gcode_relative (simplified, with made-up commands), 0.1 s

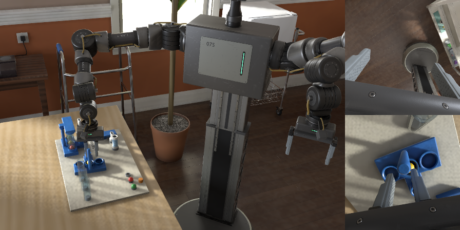R 458 -457 84, 10 6 -99, 54 -84 0, 29. L 489 392 378, 0 0 -100, 0 -100 0, 110. Base. Camera 1552 354 1091, -79 -32 -52, -39 92 4

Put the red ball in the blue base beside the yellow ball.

T1 G91 G1 X-8.9 Y11.3 Z0.3 A-0.1 B0.2 C-3.4 S29.0
